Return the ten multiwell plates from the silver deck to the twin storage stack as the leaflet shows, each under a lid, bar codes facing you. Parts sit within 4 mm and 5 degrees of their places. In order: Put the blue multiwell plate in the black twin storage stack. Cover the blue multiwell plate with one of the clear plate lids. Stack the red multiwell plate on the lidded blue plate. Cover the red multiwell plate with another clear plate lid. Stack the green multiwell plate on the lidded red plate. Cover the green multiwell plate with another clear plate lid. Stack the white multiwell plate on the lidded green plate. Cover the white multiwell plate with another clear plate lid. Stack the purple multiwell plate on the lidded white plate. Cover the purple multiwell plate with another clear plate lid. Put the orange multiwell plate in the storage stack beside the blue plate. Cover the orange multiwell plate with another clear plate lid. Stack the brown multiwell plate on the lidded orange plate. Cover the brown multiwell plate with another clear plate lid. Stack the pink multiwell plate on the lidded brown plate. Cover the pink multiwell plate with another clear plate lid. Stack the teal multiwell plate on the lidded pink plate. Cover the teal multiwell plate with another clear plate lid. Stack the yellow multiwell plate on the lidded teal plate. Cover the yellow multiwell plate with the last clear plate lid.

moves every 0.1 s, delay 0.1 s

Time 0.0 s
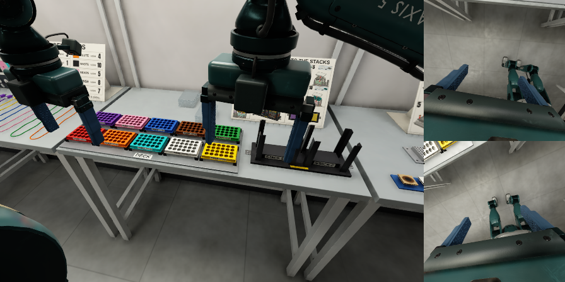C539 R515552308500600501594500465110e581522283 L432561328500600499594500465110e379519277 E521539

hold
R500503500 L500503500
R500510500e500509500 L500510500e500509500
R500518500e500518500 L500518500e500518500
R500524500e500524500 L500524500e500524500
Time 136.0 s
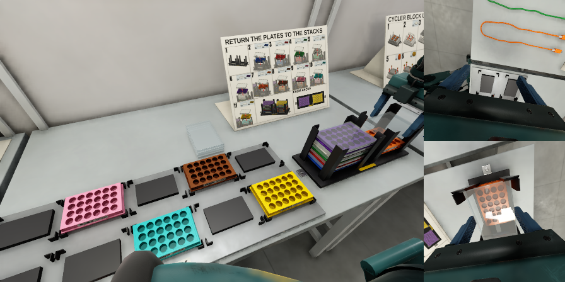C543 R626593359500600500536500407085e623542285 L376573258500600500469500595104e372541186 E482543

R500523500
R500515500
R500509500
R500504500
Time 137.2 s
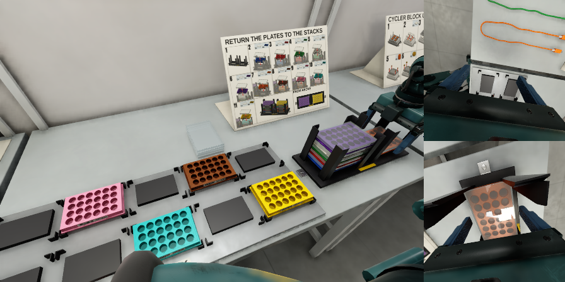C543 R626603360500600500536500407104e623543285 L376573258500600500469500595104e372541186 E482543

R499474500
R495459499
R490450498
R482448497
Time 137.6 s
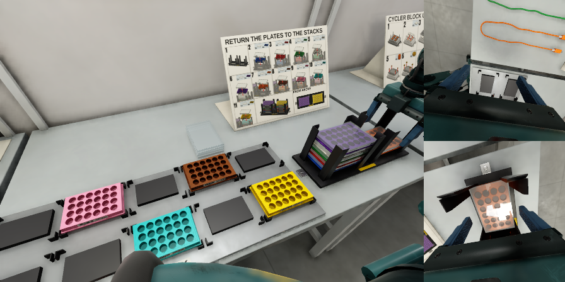C543 R625590359500600501536501407104e623541285 L376573258500600500469500595104e372541186 E482543

R472452495
R461461493
R454470491
R448482490e496496506
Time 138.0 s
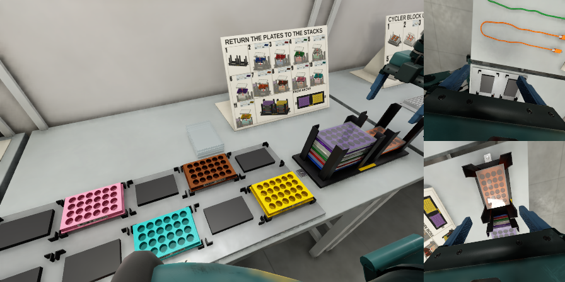C543 R615573357500600501536501407104e623540286 L376573258500600500469500595104e372541186 E482543

R444492490e495496508
R443499490e494497510
R443503489499500501500e492497512
R442506489
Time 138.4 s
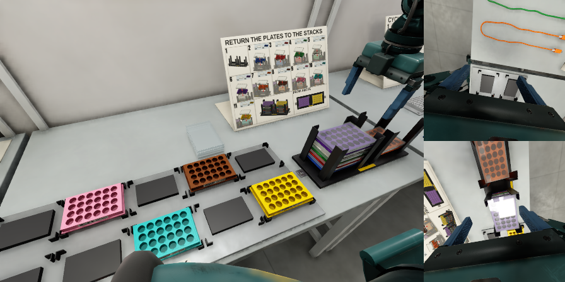C543 R589569352501600501535500407104e620539290 L376574258500600500469500595104e372541186 E482543

R443508489
R443511489
R444513489
R445514489
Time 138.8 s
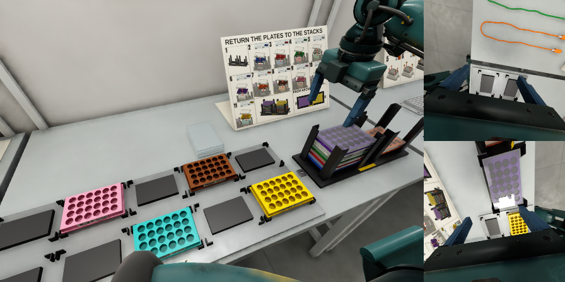C543 R568571348501600501535500406104e617538296 L376573258500600500469500595104e372541186 E482543

R445515490
R445517490
R446518489
R447519489e469502526
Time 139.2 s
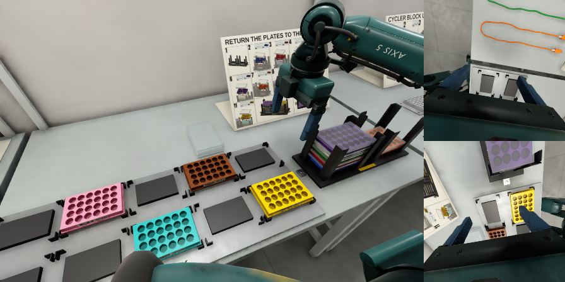C543 R542579344500600500535500406104e604540310 L376573258500600500469500595104e372541186 E482543

R447520490e465500526
R447520490500499500500e464505525
R448520490e460507523
R450519490
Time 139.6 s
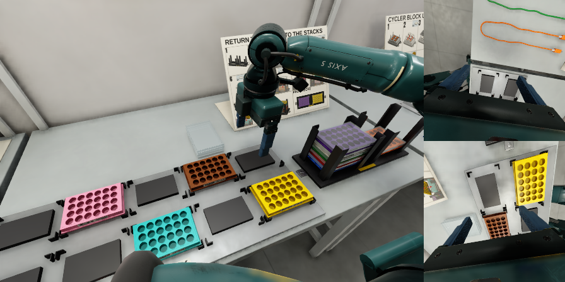C543 R522586340501600500536500407104e593540318 L376573258500600500469500595104e372541186 E482543

R454517491
R464513493
R476509495
R486505497
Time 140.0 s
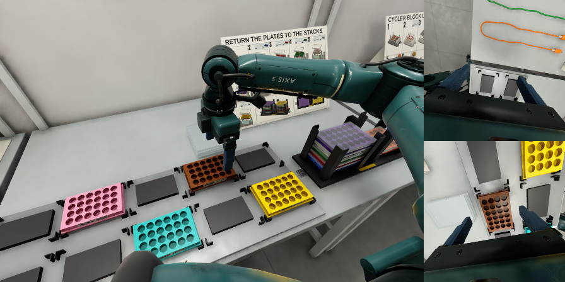C543 R502594336501600500536500407104e575544326 L376573258500600500469500595104e373541186 E482543

R492503499
hold
R499501500
hold
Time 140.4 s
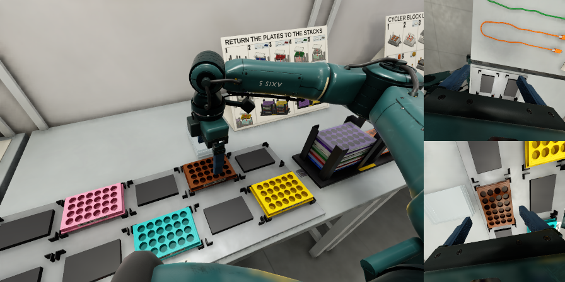C543 R499595335500600500536500407104e573544326 L376573258500600500469500595104e373541186 E482543

hold
hold
R500511497
R500522494500501500500
R500527494
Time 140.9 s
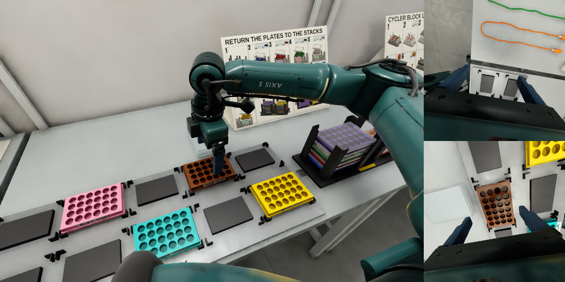C543 R499596335500600500536500407104e573545326 L376573258500600500469500595104e372541186 E482543

R500524496
R500518498
R500511499
R500505500
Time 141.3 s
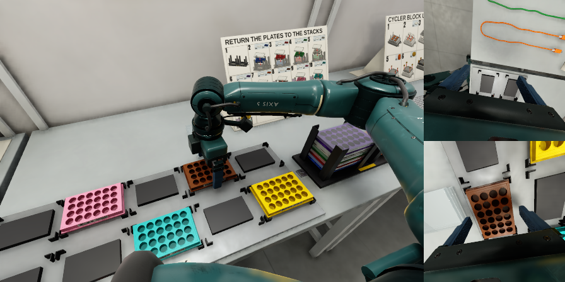C543 R499606333500600500535500406104e573550326 L376573258500600500469500595104e372541186 E482543

hold
hold
R500500500500500500466
hold
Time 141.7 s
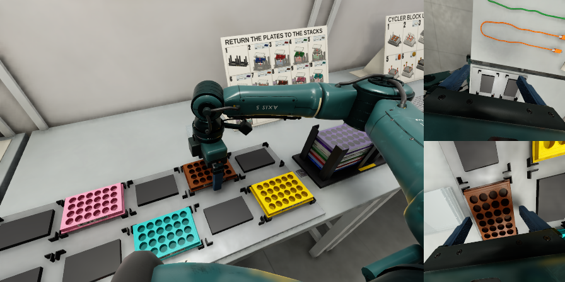C543 R499608333500600500535500407104e573551326 L376573258500600500469500595104e372541186 E482543

hold
hold
hold
hold
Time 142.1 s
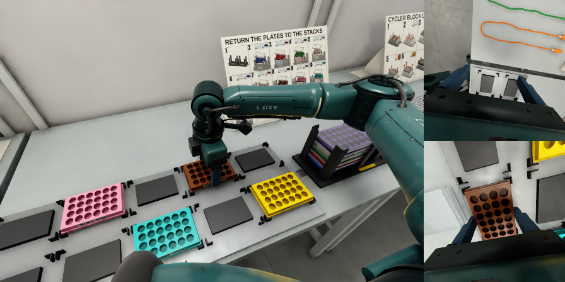C543 R499608333500600500535500407080e573551326 L376573258500600500469500595104e372541186 E482543

R500498500
R501488500
R503475501
R515464504
R528459506
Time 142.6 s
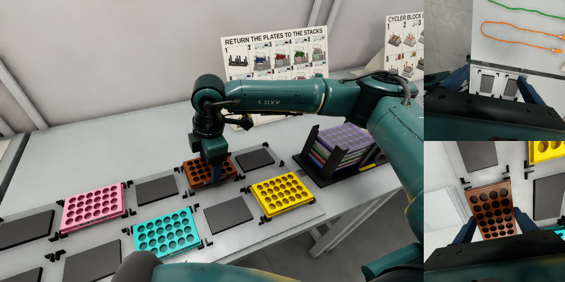C543 R500601333500600500536500407080e576546325 L376573258500600500469500595104e373541186 E482543

R539462508
R546467510
R549471511
R550474511
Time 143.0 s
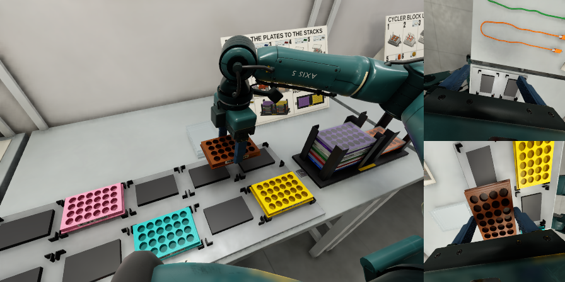C543 R515587336500600501536501407080e587542321 L376573258500600500469500595104e372541186 E482543

R551478511e538492475
R553482511e536494473
R555486511e533497472
R555489512e529498472
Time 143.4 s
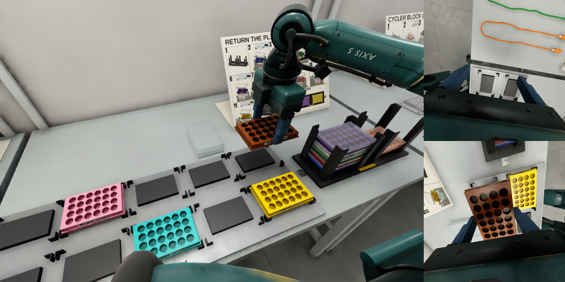C543 R536577341500600500536500407080e603538311 L376573258500600500469500595104e373541186 E482543

R556492512500500500500
R556495512
R556497512
R556498512
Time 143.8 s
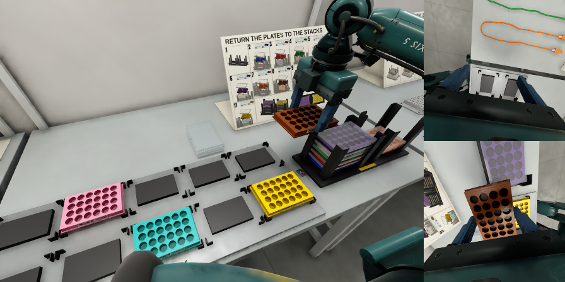C543 R560573346499600500536500407080e615538299 L376573258500600500469500595104e372541186 E482543

R556499512
R556500511
R557500511
R557501512
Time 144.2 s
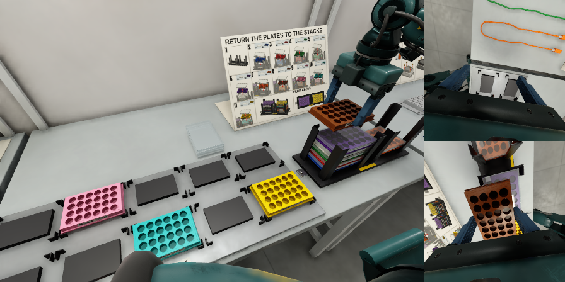C543 R587573351499600500536500407080e622539288 L376573258500600500469500595104e372541186 E482543

R556502512
R555503512
R553504511
R549505510
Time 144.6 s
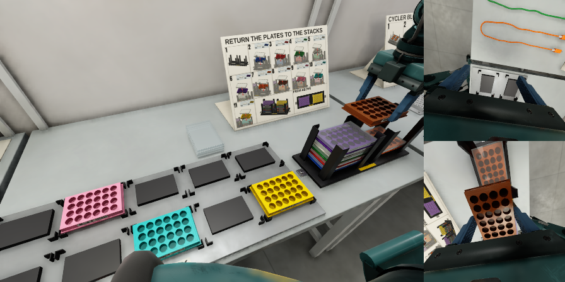C543 R607574355499600500536500407080e623540286 L376573258500600500469500595104e372541186 E482543

R537504508
R524503506
R513502504
R508501503
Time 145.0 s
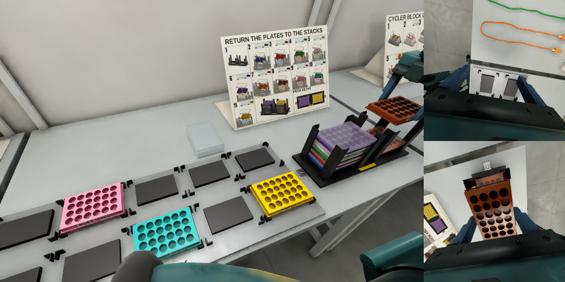C543 R625576359500600500536500407080e622540287 L376573258500600500469500595104e372541186 E482543

hold
hold
hold
hold
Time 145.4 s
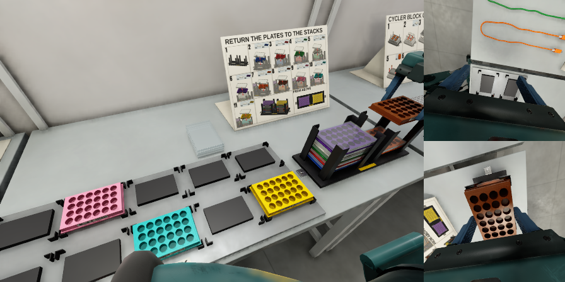C543 R626576359500600500536500407080e622540287 L376573258500600500469500595104e372541186 E482543

hold
R500505500
R500511500
R500514500
R500514500
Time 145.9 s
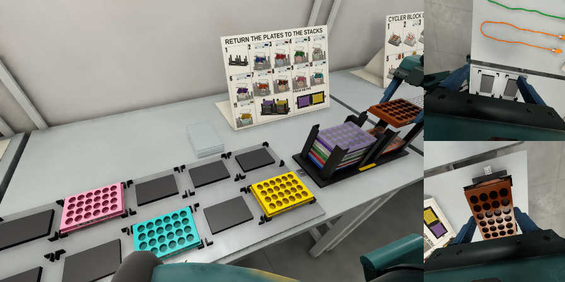C543 R626579359500600500535500407080e622540287 L376573258500600500469500595104e372541186 E482543

R500518500
R500523500
R500530500
R501534500
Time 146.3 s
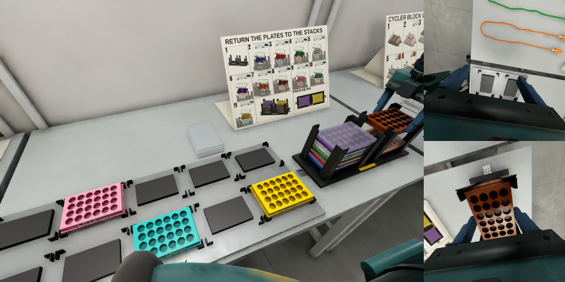C543 R626587359500600500536500407080e623541286 L376573258500600500469500595104e372541186 E482543

R501530499
R500522499
R500514500
R500508500
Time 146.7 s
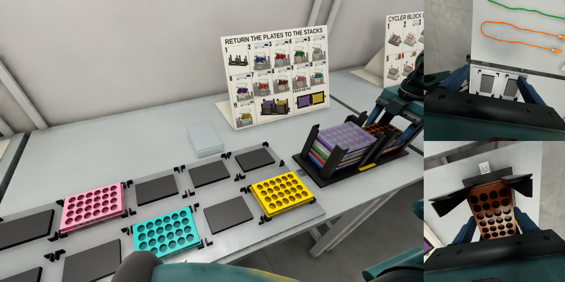C543 R626599359500600500536500407080e623543285 L376573258500600500469500595104e372541186 E482543

R500504500
R500501500
R500500500500500500500
hold
R500501500500500500524
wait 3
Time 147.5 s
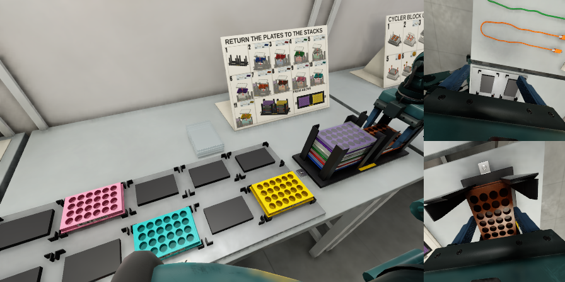C543 R626600359500600500536500407080e623543285 L376573258500600500469500595104e373541187 E482543

hold
hold
hold
hold
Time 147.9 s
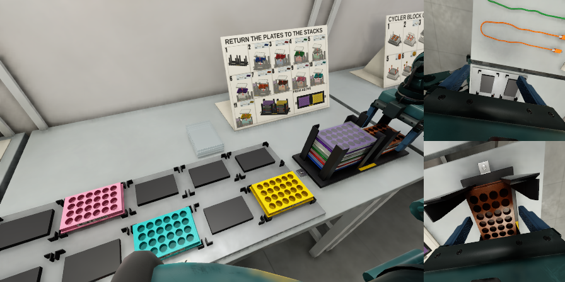C543 R626600359500600500536500407104e623543285 L376573258500600500469500595104e372541186 E482543

R500498500
R499488500
R498476500500499500500
R494466501500494500500
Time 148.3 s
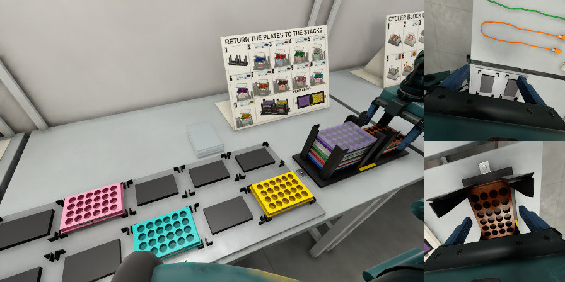C543 R626597359500600500536500407104e623542285 L376573258500600500469500595104e372541186 E482543

R488461502500489500500
R475460503500485500500e497494506
R463463503500483500500e495492509 Le500498499
R453471504500482500500
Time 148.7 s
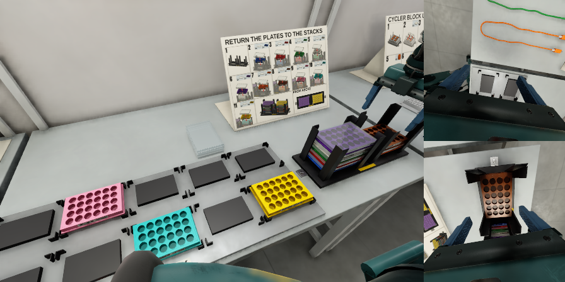C543 R618582360500600501551500414104e623542286 L376574258500600500469500595104e372541186 E482543

R448480504500483500500
R445488504499483500500
R444494504499483500500
R443497505500482501500
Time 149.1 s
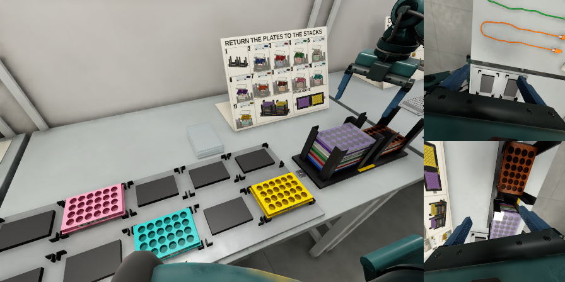C543 R596574362501600500571499430104e619540292 L376574258500600500469500595104e372542186 E482543

R443499505500482501500e484495521 Le500501500
R443500505500483501500
R443500505500483500500
R443502504500483500500
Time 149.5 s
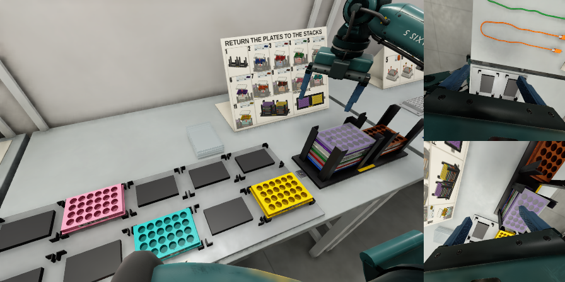C543 R572574364500600500587500450104e612539302 L376574258500600500469500595104e372542186 E482543

R443502504500483500500
R443504504500483501500
R443506505500482501500e469498523
R444510505500483500500
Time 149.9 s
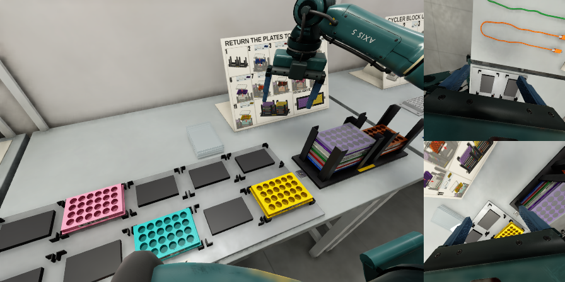C543 R548575366500600500596500474104e601539313 L376574258500600500469500595104e372542186 E482543

R445512504500483500500
R446516504500483500500
R447518504500483500500
R447520504501482501500
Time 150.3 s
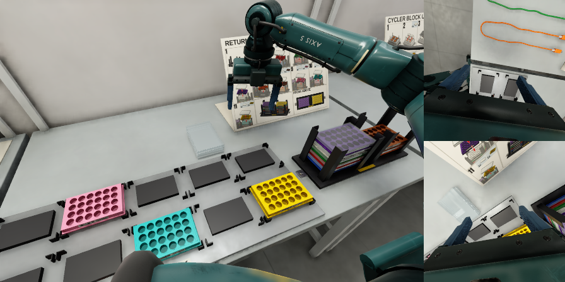C543 R525581368501600500600499499104e585540322 L376574258500600500469500595104e372542186 E482543

R448521504501482501500
R451521504500484500500
R455520503500485500500
R466517502501489500500
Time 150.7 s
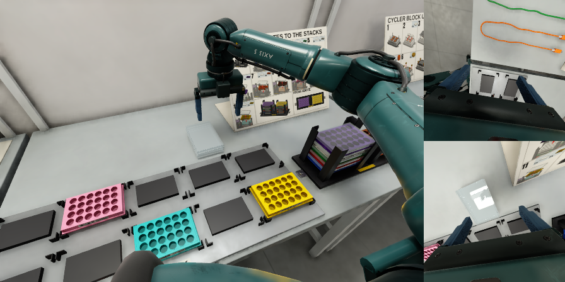C543 R504590369500600500597500524104e567543328 L376574258500600500469500595104e372542186 E482543

R478511502501493501500
R487506502500496501500
R492504501500498500500
hold
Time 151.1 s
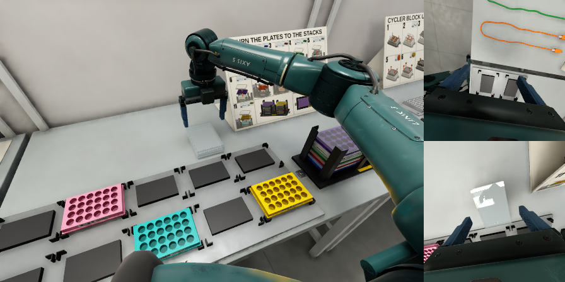C543 R494594370500600500594500533104e556545329 L376574258500600500469500595104e372542186 E482543

hold
hold
hold
hold
R501511497500499500500
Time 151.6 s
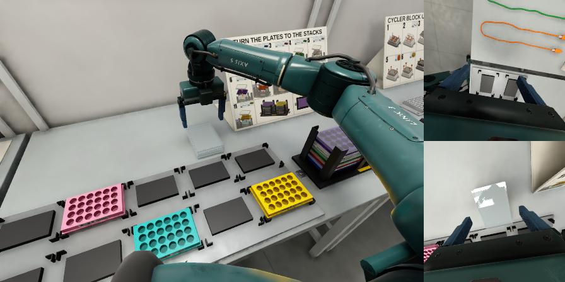C543 R494594370500600500594500533104e556545329 L376574258500600500469500595104e372542186 E482543

R502522495
R502527495500499500500
R501523498500499501500
R500517499
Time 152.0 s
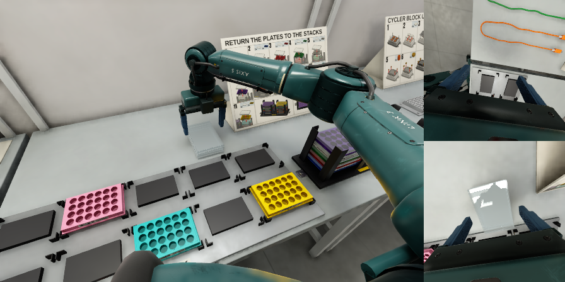C543 R495601369500600500594500534104e558548328 L376574258500600500469500595104e372542186 E482543

R500511499
R500505499
hold
hold
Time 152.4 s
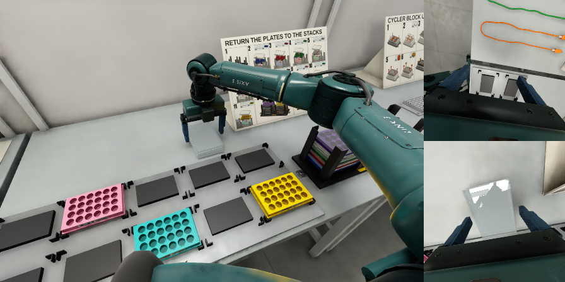C543 R495607368499600500594501535104e558551328 L376574258500600500469500595104e372542186 E482543

R500500500500500500472
hold
hold
hold
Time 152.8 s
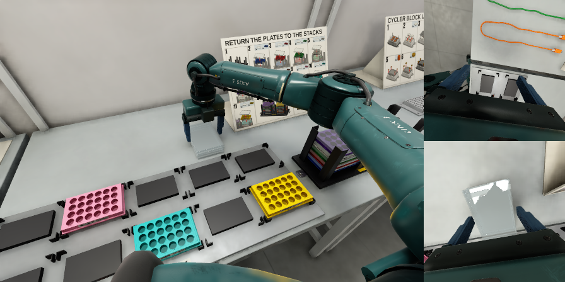C543 R495607368499600500594501535086e558551328 L376574258500600500469500595104e372542186 E482543

hold
hold
R500493500
R501482500
R507471500500503500500
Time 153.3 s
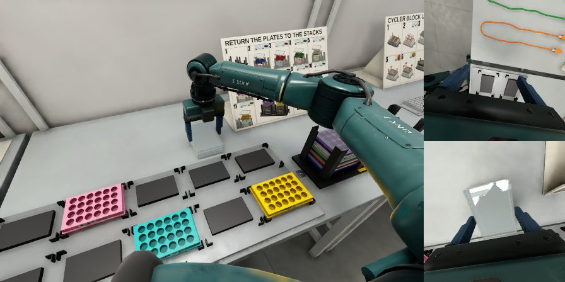C543 R495606368499600500594500535085e558550328 L376574258500600500469500595104e372542186 E482543

R517468499500509500500
R530468499500514500500
R542471497499517500500
R550474497499519500500
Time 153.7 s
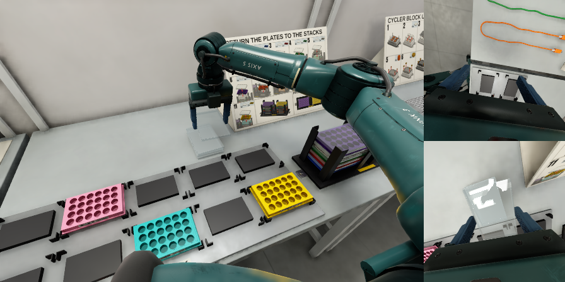C543 R502593368499600501597500524085e565545328 L376574258500600500469500595104e373542186 E482543

R554477497499519499500
R555480497500519499500
R556484496500519500500
R557488496499519500500
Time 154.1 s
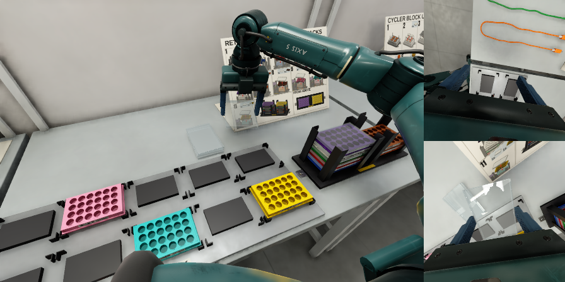C543 R524583366500600501600500497085e583541323 L376574258500600500469500595104e372542186 E482543

R557490497499519500500
R557492497500519500500
R558494496500519499500
R559496496500519499500
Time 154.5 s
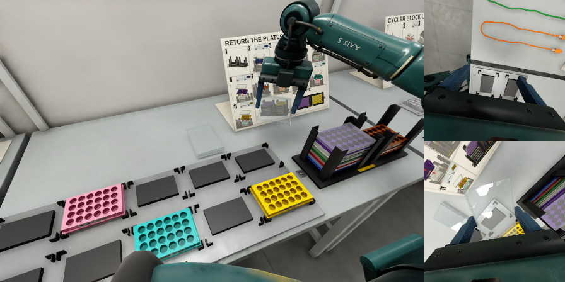C543 R548579365499600501595501469085e600541313 L376574258500600500469500595104e373542186 E482543

R558498496500519500500
R558499496500519500500
R558499496499519500500
R558500497499519500500
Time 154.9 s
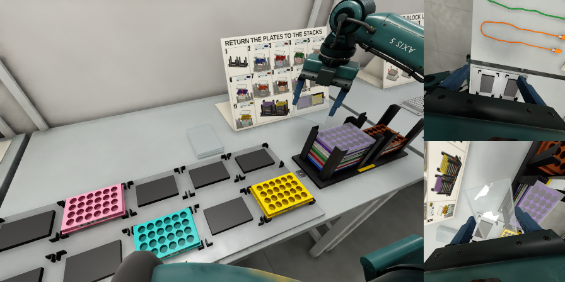C543 R573578363500600501583501444085e612541302 L376574258500600500469500595104e372542186 E482543

R559500497500519499500
R559500496500519499500
R558500496500519499500
R557500496500519500500
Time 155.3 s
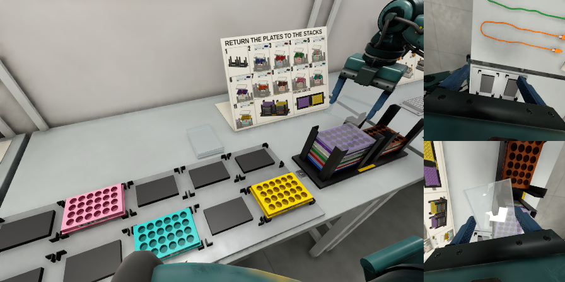C543 R597577361500600500564500423085e619541292 L376574258500600500469500595104e372542186 E482543

R554500496500518500500
R546500497500515499500
R533500498500511499500
R521500499500506499500
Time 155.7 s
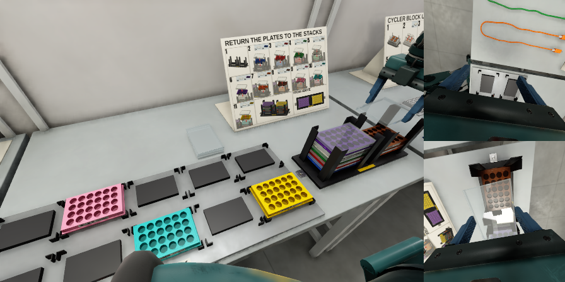C543 R619577360499600500542500409085e622540287 L376574258500600500469500595104e372542186 E482543

R512500499500503499500
R506500500
R502500500
hold
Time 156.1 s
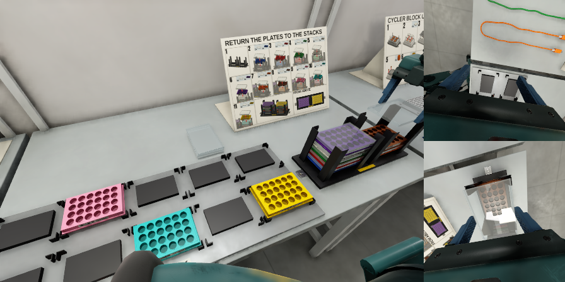C543 R626578359500600500536500407085e622540287 L376574258500600500469500595104e372542186 E482543

hold
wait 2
R500505500
R500510500500501501500
R500513500
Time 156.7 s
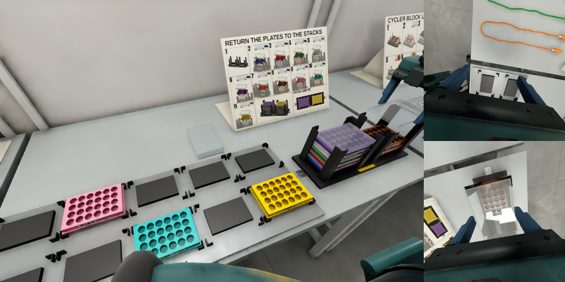C543 R626579359500600500536500407085e622541287 L376574258500600500469500595104e372542186 E482543

R499513500
R499516500
R500521499
R501528500501500500500
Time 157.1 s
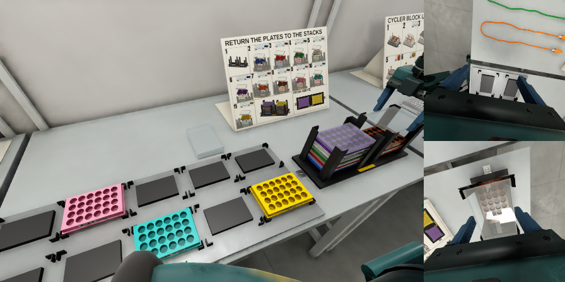C543 R626587359500600500536500407085e623541285 L376574258500600500469500595104e372542186 E482543

R501532500
R500527500
R500520500
R500512500
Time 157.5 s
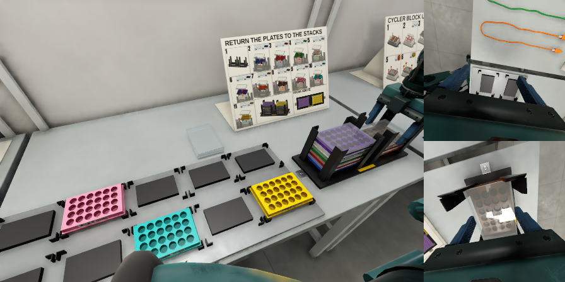C543 R626597359500600500535501407085e623542284 L376574258500600500469500595104e372542186 E482543

R500508500
hold
hold
hold
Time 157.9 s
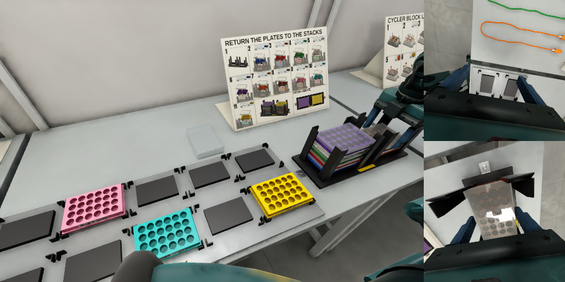C543 R626600359500600501535501407085e623543284 L376574258500600500469500595104e373542186 E482543

R500500500500500500519
hold
hold
hold
